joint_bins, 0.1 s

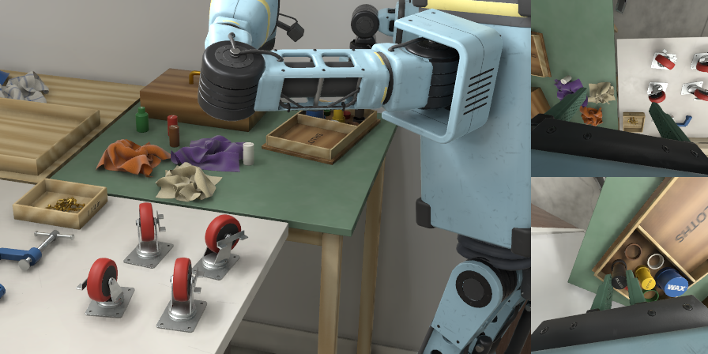R joints 70 34 -67 76 67 -91 58, 531 -252 929, 1 1 -100, 35 93 1, 23. L joints 101 66 -76 123 94 -101 71, 373 312 1154, 14 3 -99, -24 97 -1, 110. Torso joints 519. Base. Camera -774 1424 1748, 63 -64 -44, -71 -70 1

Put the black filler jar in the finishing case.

127 127 128 126 127 130 127 36 128 128 128 128 128 128 128 255 128 128 128 128
